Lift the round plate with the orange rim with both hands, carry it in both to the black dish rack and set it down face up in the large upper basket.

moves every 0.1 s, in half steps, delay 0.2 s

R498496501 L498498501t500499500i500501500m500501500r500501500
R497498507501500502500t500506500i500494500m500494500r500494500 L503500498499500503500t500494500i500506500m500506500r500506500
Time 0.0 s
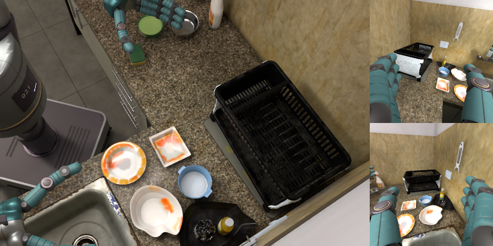C566 R442758297596507528528499404202t500381732i537616735m500616735r463616735e324650303 L487771457567507426428485432202t500620732i537383734m500383734r463383734e407658546

R498502516503500505500t500511500i500489500m500489500r500489500 L512504492499498506500t500488500i500512500m500512500r500512500
R498506523506502510500t500511500i500489500m500489500r500489500 L515508483498496511500t500489500i500512500m500512500r500512500
R501510528510504515500t500509499i500489499m500489499r500489499 L516514473498494516500t500491500i500511500m500511500r500511500
R499514532512504519500t500507499i500489499m500489499r500489499 L513516465499492520500t500493500i500511500m500511500r500511500
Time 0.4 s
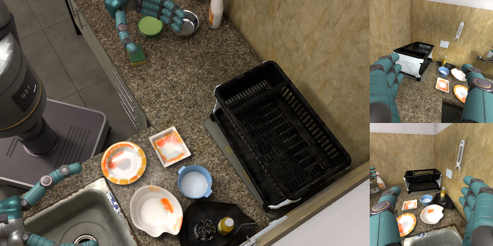C566 R441758298596509528528501404190t500389733i537607735m500607735r463607735e324649304 L489772455568508427429482432190t500611732i537393735m500393735r463393735e407658546

R497520533511504521500t500506500i500489500m500489500r500489500 L509518459498492523500t500494500i500511500m500511500r500511500
R497522533512502523500t500507500i500488500m500488500r500488500 L503520453497492525500t500494500i500511500m500511500r500511500
R499524532512502523500t500507500i500487500m500487500r500487500 L498524449497490525500t500493500i500511500m500511500r500511500
R498526530512502523500t500508500i500488500m500488500r500488500 L494524447499490524500t500492500i500511500m500511500r500511500
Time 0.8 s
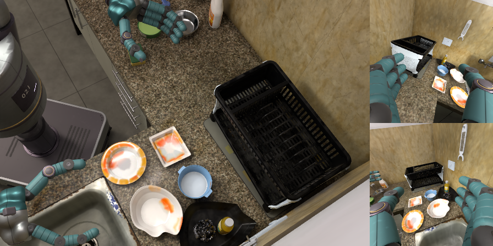C566 R442763305595519526524514404168t500398732i537594734m500594734r463594734e323645309 L493777448569516430436470430167t500602733i537407735m500407735r463407735e410658542

R497526528512504523500t500509499i500488500m500488500r500488500 L491524446499492524500t500491499i500511500m500511500r500511500
R497528525512504523500t500509499i500487500m500487500r500487500 L487522447499494524500t500491499i500511500m500511500r500511500
R498528527512502523500t500510500i500488500m500488500r500488500 L485524448497492525500t500490499i500512500m500512500r500512500
R498530527512502523500t500511500i500488500m500488500r500488500 L483526447497492525500t500490500i500512500m500512500r500512500
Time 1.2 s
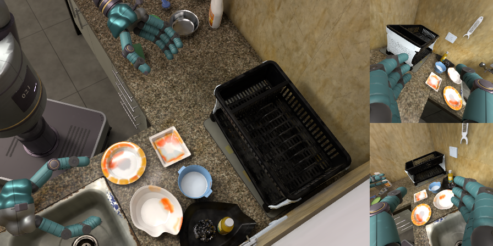C566 R442769310592530526519525405146t500406732i537580734m500580734r463580734e323641313 L492782438570526433445459427147t500594733i537418735m500418735r463418735e414657536

R499532524512504523500t500512500i500488500m500488500r500488500 L480526444499492524500t500489500i500512500m500512500r500512500
R499532524512504523500t500512500i500488500m500488500r500488500 L479526445499494524500t500489500i500512500m500512500r500512500
R497532525512504523500t500512500i500488500m500488500r500488500 L474526445498494523500t500489500i500512500m500512500r500512500
R497532525512502523500t500511500i500488500m500488500r500488500 L474528448496492524500t500489500i500512500m500512500r500512500
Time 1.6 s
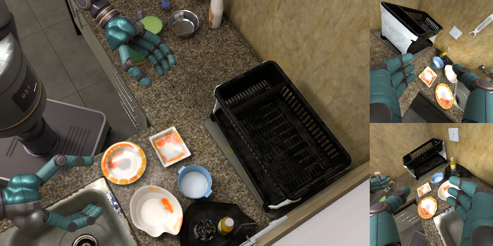C566 R442777316586543528510539408115t500420732i537563734m500563734r463563734e325639316 L489789425568538437460447425118t500581732i537435735m500435735r463435735e418656528

R499534524512502523500t500511500i500488500m500488500r500488500 L470528450497492525500t500489500i500512500m500512500r500512500e521498451
R501536523512504523500t500512500i500488500m500488500r500488500 L470528450497492525500t500488500i500512500m500512500r500512500e518498450
R501538523512504523500t500512500i500488500m500488500r500488500 L469528451499494524500t500488500i500512500m500512500r500512500e517502453
R499540524512504523500t500512500i500488500m500488500r500488500 L465532453499494524500t500488500i500513500m500513500r500513500e520506457
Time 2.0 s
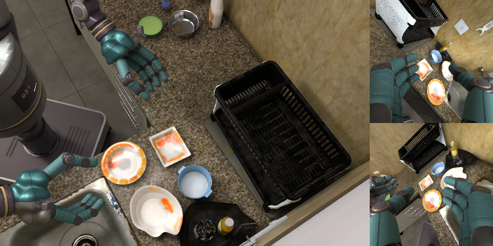C566 R442786321579554531501549413088t500433732i537549735m500549735r463549735e327639316 L484796413564547439474439425091t500569732i537449735m500449735r463449735e422657520

R498538523512504523500t500512500i500488500m500488500r500488500 L465530456498494523500t500488500i500513500m500513500r500513500e519508459
R498540523512504523500t500512500i500488500m500488500r500488500 L462534460496492524500t500488500i500511500m500511500r500511500e520512461
R501540523512504523500t500512500i500495500m500495500r500495500 L461534461497492525500t500488500i500506500m500506500r500506500
R502542522511502521500t500512500i500495500m500495500r500495500 L462534463497494525500t500488500i500503500m500503500r500503500
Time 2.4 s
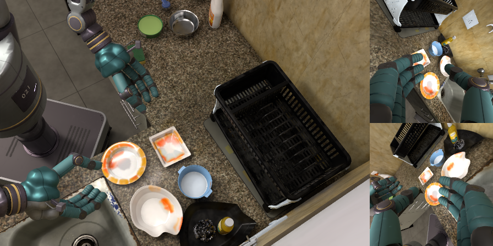C566 R441794324571562534491556417063t500445732i537536735m500536735r463536735e332641314 L478803404559556441487435425066t500557732i537463735m500463735r463463735e427657511

R501544523513502520500t500512500 L461536466496494524500t500488500
R501546523514504522500t500512500i500498500m500498500r500498500 L459540469496492524500t500487500
R502546525512504523500t500501500 L460540471496494524500t500497499i500502499m500502499r500502499
R502548525512504523500t500507498i500496499m500496499r500496499 L459540474496494524500t500490496i500507498m500507498r500507498
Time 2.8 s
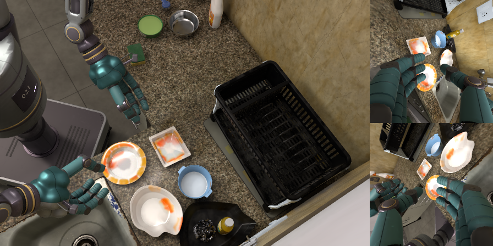C566 R442806329561569540478562425040t500460732i537528735m500528735r463528735e339645311 L469813395551565443506432427044t500541732i537469735m500469735r463469735e431661503

R503550524511504521500t500503500i500499500m500499500r500499500 L459542477497494525500t500497500i500501500m500501500r500501500
R503554524511504521500t500505500i500501500m500501500r500501500 L456544476497494525500t500493499i500502500m500502500r500502500
R503556524512504523500t500503501 L457546478496494524500t500488497i500504499m500504499r500504499
R505558526511504521500t500505498i500498499m500498499r500498499 L457550480496492524500t500501501i500498500m500498500r500498500
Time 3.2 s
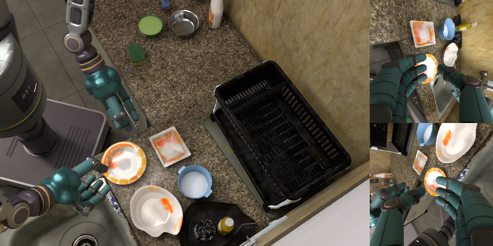C566 R442817334550574545466565432032t500466731i537526734m500526734r463526734e350651309 L460823389542572444522432430033t500533730i537472734m500472734r463472734e436666498

R508560528510504520500t500512496i500493498m500493498r500493498 L456554483497494521500i500496501m500496501r500496501
R507560526507502515500t500503499i500499500m500499500r500499500 L458552487498496516500e533552477
R505554523t500505499i500498500m500498500r500498500 L463546491e530552476
R503542519t500495502i500504501m500504501r500504501 L470536493e525546479
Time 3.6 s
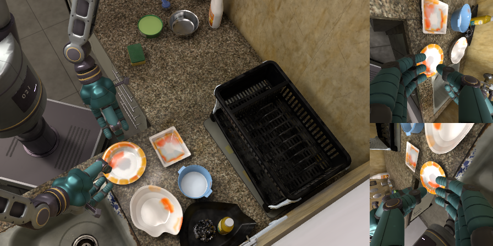C566 R443830339540576551455565439022t500474729i537524733m500524733r463524733e363660307 L451834384533576444536435433033t500532731i537471734m500471734r463471734e443676495

R501532516497502499500 L475530497e521540484
R500516512t500495502 L486516500e512524490
hold
Rt500499501
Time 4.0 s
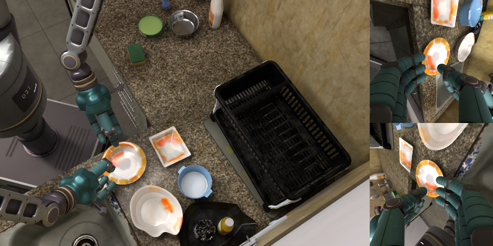C566 R444840343539576552453565440027t500471731i537526734m500526734r463526734e370669304 L446842382532576444537436433035t500533732i537469735m500469735r463469735e448685490

L498496501
hold
hold
R499496503
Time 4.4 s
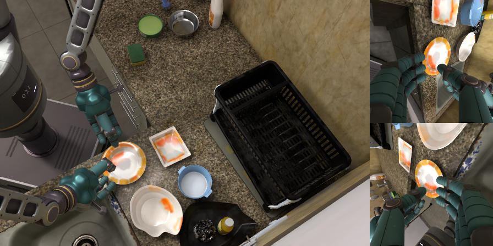C566 R444840343539576551453564439029t500470732i537527734m500527734r463527734e370669303 L445843382532577444537436433036t500533732i537469735m500469735r463469735e448686490

R499494503 L498494504
R498494504
R498494504
hold
hold
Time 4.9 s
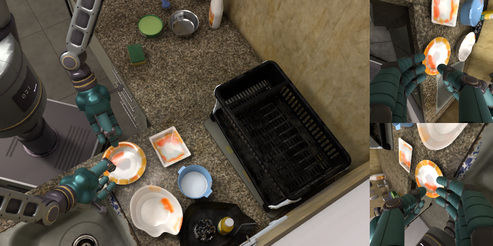C566 R444840343539577551453564439029t500470732i537527734m500527734r463527734e370669304 L445842382532577444537436433036t500533732i537469735m500469735r463469735e448686490

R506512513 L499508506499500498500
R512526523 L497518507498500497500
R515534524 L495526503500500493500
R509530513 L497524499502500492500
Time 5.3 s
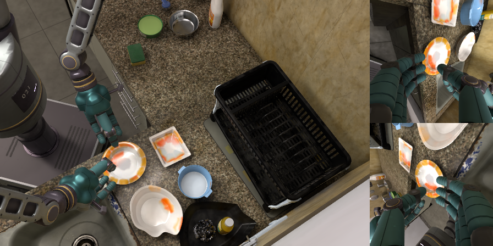C566 R445840344539576551453564439029t500470732i537527734m500527734r463527734e370670303 L445843382532576444537436433036t500533732i537469735m500469735r463469735e449687490

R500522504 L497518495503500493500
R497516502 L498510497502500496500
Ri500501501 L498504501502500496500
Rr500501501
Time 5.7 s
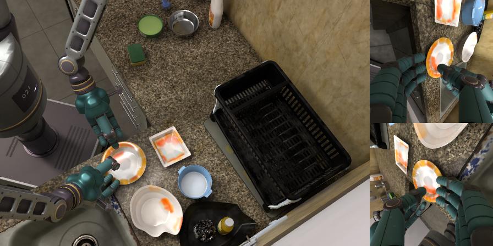C566 R447848347539576551453564439029t500470732i537527734m500527734r463527734e374676301 L445849382535575445534434433036t500533732i537469735m500469735r463469735e452694486

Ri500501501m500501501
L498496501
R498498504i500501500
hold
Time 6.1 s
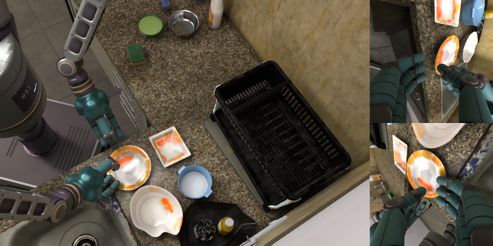C566 R447849347539577551453564439029t500470732i537527735m500527734r463528735e374677300 L445849382537575445533435432036t500533732i537469735m500469735r463469735e452695485

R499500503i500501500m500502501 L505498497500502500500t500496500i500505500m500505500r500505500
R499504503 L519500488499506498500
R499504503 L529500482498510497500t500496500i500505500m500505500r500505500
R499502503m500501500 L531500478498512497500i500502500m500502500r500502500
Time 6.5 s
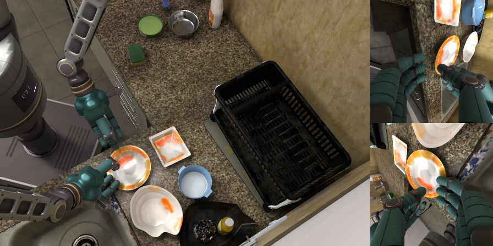C566 R447849347539577551453564439029t500470732i537527734m500527735r463528735e374677300 L445849381537575445533435432036t500533732i537469735m500469735r463469735e452695484

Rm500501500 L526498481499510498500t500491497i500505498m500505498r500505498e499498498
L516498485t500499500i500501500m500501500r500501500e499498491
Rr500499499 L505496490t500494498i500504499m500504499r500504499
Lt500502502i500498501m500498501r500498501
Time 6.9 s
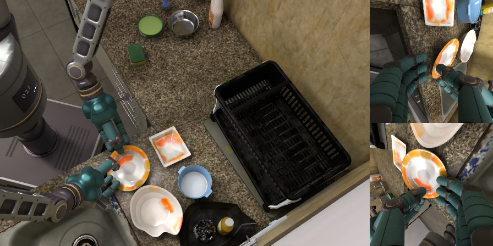C566 R447850347539577551453564439030t500470732i537528735m500528735r463528735e374678300 L451850377534574442527433430026t500529731i537475735m500475735r463475735e452695485

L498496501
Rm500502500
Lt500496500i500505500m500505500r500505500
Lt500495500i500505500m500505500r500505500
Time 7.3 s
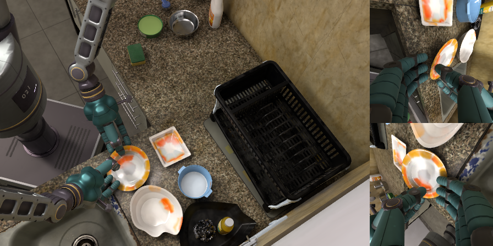C566 R447850347539577551453564439030t500470732i537528735m500527735r463527734e374678300 L453850375533574442526434430022t500526731i537476734m500476734r463476734e452695484

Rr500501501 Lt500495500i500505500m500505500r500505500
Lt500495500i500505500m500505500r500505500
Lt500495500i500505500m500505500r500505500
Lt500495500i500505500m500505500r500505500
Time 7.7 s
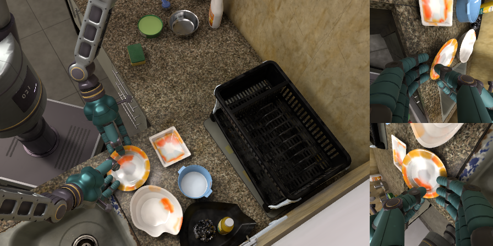C566 R447850347539577551453564439030t500470732i537528735m500528734r463527734e374678300 L453850375533574442526433430015t500523732i537480735m500480735r463480735e452695484

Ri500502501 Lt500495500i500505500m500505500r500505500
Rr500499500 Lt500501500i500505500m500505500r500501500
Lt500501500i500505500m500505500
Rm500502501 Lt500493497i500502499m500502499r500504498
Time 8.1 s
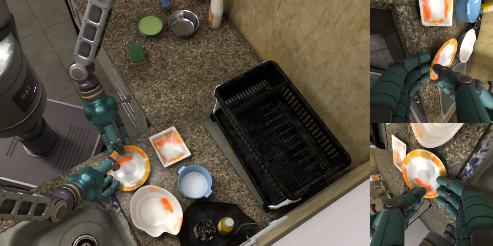C566 R447850347539577551453564439030t500470732i537527734m500528734r463528735e374678300 L452850375533574442526433430005t500519732i537486735m500486735r463484735e452695484

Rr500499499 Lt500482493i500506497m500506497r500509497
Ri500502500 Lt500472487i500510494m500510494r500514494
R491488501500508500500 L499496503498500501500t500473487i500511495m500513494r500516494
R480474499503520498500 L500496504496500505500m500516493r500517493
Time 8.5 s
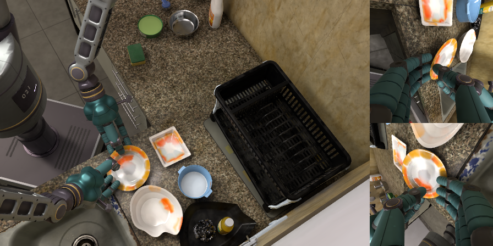C566 R447850347539577551453564439029t500470732i537528735m500527734r463528735e374678300 L452850375533574442526433430001t500517731i537491734m500488735r463485735e452695484

R465466497505528497500i500499500 L500494504493500512500
R456472495507532496500e428492466 L500490504490500518500i500511495r500513495
R456484498507534496500m500499500e443504470 L500488507487500520500r500511496
R465496501507534496500e459514474 L504488509487500520500
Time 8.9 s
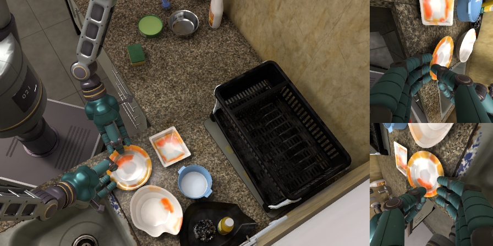C566 R444846346545576547447565446031t500470732i537529735m500529735r463527734e365676296 L452850375530574440528433431000t500514731i537491733m500488734r463489733e452696488

R472502508507532496500e492514488 L504492509489500519500
R480506513508534497500e529514505 L502490506489500516500
R486510516508538497500e546520509 L502492506490500514500
R494512520508538497500 L500494507492500510500
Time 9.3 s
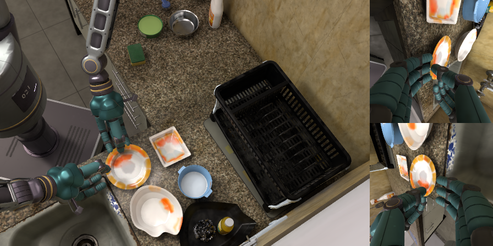C566 R437845345557573537437569463030t500470732i537528735m500528735r463527734e356676292 L452849375520573434538432437000t500514731i537492733m500488734r463489734e452699502

R499510520505538497500 L500494504494500509500
R505506518505534497500 L499494503494500506500
R506504517503528498500
R505500511503518501500 L497496502497500502500
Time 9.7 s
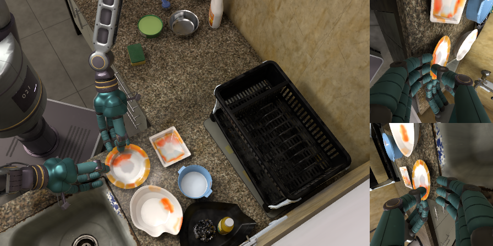C566 R435847347567570526432571482030t500470732i537528735m500528735r463527734e365681293 L453848376515571431543433440000t500514731i537492732m500488734r463489734e451704511

R502498506
hold
Li500512494
R501496502
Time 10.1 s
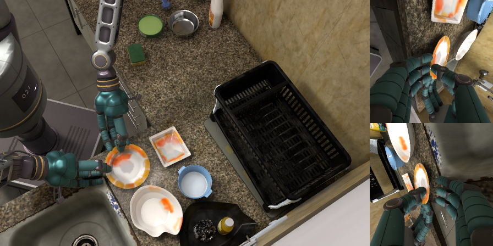C566 R436848349571569515431572496030t500470732i537528735m500528735r463527734e371685294 L453847376513570429545433442000t500514731i537492732m500488734r463489734e451706514

R514502500499496498500
R528506499500492496500t500503500i500497500m500497500r500499501
R532508498500492496500t500502499i500499499m500498499r500500501
R527506497498494497500t500510497i500494498m500494498r500496499
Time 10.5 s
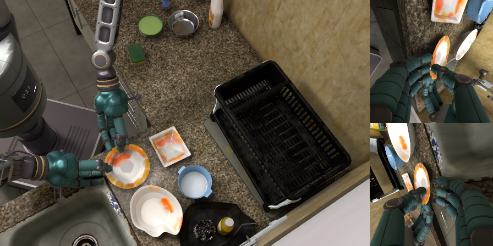C566 R438848349571569516431572495030t500470732i537528735m500528735r463527734e372685294 L453847376513569429545432442000t500514731i537492732m500488734r463489734e451706515

R516502499499496498500t500502500i500498500m500497500r500497500
Rt500507498i500496499m500496499r500495498
Rt500498501i500501501m500501501r500500501
R497496502t500502500i500499500m500499500r500499500
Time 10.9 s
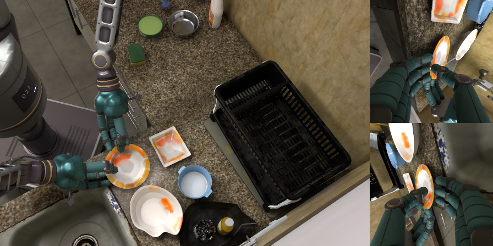C566 R444850348572567519433574491020t500476730i537524734m500523734r463525734e373688294 L453847376513569429545432442000t500514731i537492732m500488734r463489734e451706514

Rt500509497i500496499m500495499r500495499
Rt500502501i500497500m500497500r500496500
Rt500501502i500497501m500496501r500496501
Rt500500502i500498501m500497501r500497501
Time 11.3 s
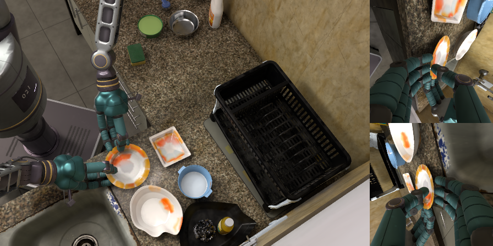C566 R443850348572567519433574491016t500478730i537522734m500522734r463523734e373688294 L453847376513569429545432442000t500514731i537492732m500488734r463489734e451706514

Rt500503501i500496500m500496500r500495500
Rt500504500i500495500m500495500r500494500
Rt500504500m500495500r500495500
Rt500505500i500496500m500495500r500495500
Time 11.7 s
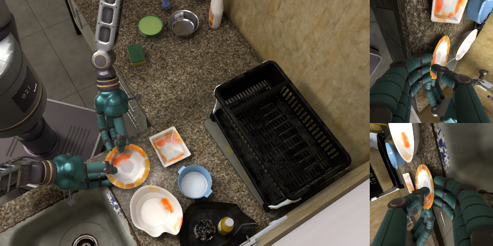C566 R443850348572567519433574491008t500481732i537518734m500517734r463517735e373688294 L453847376513569429545432442000t500514731i537492732m500488734r463489734e451706515

Ri500495500m500499500r500495500
Rt500504500i500495500r500496500 Lt500481492i500510496m500512495r500509497
Rt500501500i500499500m500498500r500499500 Lt500493497i500504499m500505498r500503499
Rt500511495i500495497m500492497r500495497 Lt500501500i500499500m500499500r500499500
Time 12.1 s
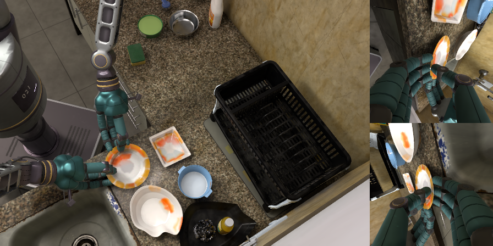C566 R443850348572567519433574491001t500485732i537514735m500514735r463511735e373688294 L453847376513569429545432442000t500514731i537492732m500488734r463489734e451706515

Rt500521490i500490495m500487495r500490495 Li500499500m500499500
Rt500527486i500486494m500484493r500487494 Lt500501500i500498500m500498500r500498500
Lt500502499i500498499m500498499r500498499
Ri500486494m500484493 Lt500505500i500495500m500495500r500494500
Lt500506500i500492501m500495500r500494500
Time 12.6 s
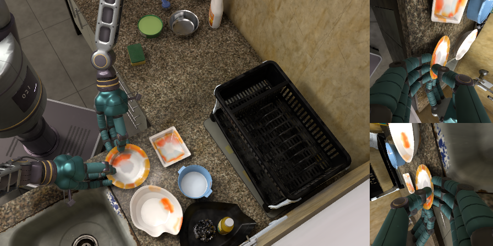C566 R444850348572567519433574491000t500487731i537512734m500513735r463508733e373688294 L453847376513569429545432442002t500516731i537490733m500486734r463487734e451706515

hold
Li500496501
L498498501502500499500t500501501i500498501
L498500494506494494500
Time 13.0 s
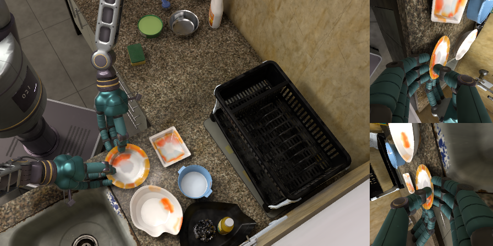C566 R443850348572567519433574491000t500487731i537512734m500512734r463508733e373688294 L453847376513569429545432442011t500521731i537483733m500481734r463481734e451706515

L499504487509486487500
L497502488509486487500
hold
hold
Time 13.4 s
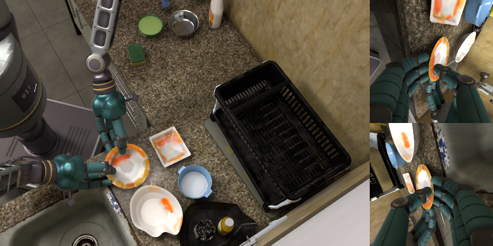C566 R443850348572567519433574491000t500487731i537512734m500512734r463508733e373688294 L453848374520571433545432442013t500522732i537481734m500481734r463481734e452704508

L500498504t500498500i500501500m500502500r500501500
Lt500495500i500504500m500504500r500504500
Lt500495500m500504500
L498496501t500495500i500504500m500504500r500504500
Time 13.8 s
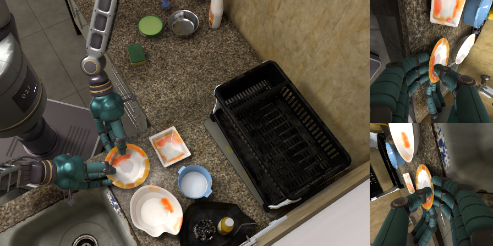C566 R443850348572567519433574491000t500487731i537512734m500512734r463508733e373688294 L453849374523572434545432442012t500521732i537481734m500481734r463481734e453702502

Lt500495500i500504500m500504500r500504500
Lt500495500i500504500m500504500r500504500
Lt500496500i500504500m500499500r500504500
R495490508 L495488508t500500499i500504500m500499500r500504500
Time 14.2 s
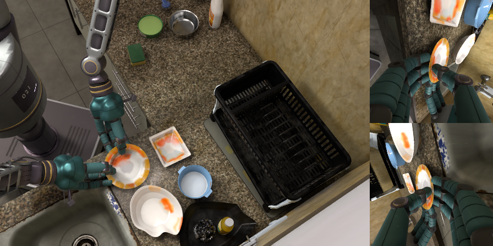C566 R443850348572567519433574491000t500487731i537512734m500512734r463508733e373688294 L453849374523572434545432442002t500515732i537486734m500485735r463486734e453702502

R493482514500498500500 L490476514500498500500t500491496i500503499m500506498r500504499
R493466514500494500500e483474504 L485460517500494500500t500481491i500509496m500512496r500508496
R493452512500490500500 L484448515500490500500t500472485i500513493m500516493r500513493e486454500
R498448504499488498500 L485446507500488500500t500474486r500514493e485452488
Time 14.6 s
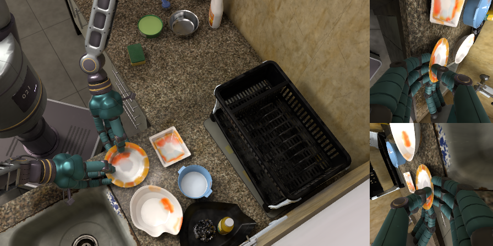C566 R443848350571567520433574491000t500487731i537512734m500512734r463508733e373686294 L452846376523572435546433442000t500513731i537489735m500486735r463488735e452700503

R499456498499488498500 L488452503500488500500t500474487i500513494m500516494e486458483
R501474497500492500500 L493472500t500475487e492476488
L497488499e497492495
Lr500514494e500502500
